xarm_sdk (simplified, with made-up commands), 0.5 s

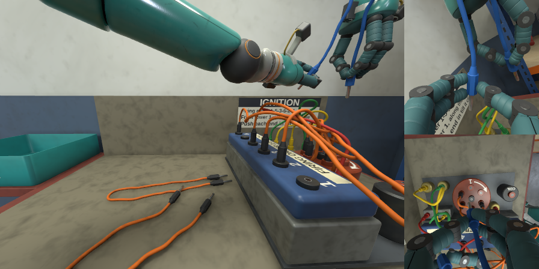R 514 -380 1139, 0 1 -100, -100 4 0, 2, tips 0 -11 144, 12 8 146, -12 10 146. L 559 -311 1140, 39 -92 -1, -75 -32 -58, 10, tips 0 14 145, 12 -12 147, -12 -12 147. Base. Head -4 13. Camera 201 -7 1070, 97 -7 -23, -7 -100 0
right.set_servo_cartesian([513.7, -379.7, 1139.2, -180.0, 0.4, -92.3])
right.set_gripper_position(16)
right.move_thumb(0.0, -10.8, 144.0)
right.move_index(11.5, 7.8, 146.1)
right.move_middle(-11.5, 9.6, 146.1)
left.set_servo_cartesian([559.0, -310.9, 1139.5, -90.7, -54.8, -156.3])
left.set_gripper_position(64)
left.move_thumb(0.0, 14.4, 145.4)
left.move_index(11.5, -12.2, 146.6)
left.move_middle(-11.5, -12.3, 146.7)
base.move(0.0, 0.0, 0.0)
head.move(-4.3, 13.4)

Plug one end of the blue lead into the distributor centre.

right.set_servo_cartesian([517.5, -366.9, 1097.6, -186.1, 10.5, -86.8])
right.set_gripper_position(0)
right.move_thumb(0.0, 10.4, 132.9)
right.move_index(11.5, -9.0, 137.3)
right.move_middle(-11.5, -9.0, 137.5)
left.set_servo_cartesian([559.3, -310.5, 1139.8, -90.7, -54.8, -156.2])
left.set_gripper_position(0)
left.move_thumb(0.0, 0.9, 139.3)
left.move_index(11.5, -1.6, 142.5)
left.move_middle(-11.5, -0.7, 142.2)
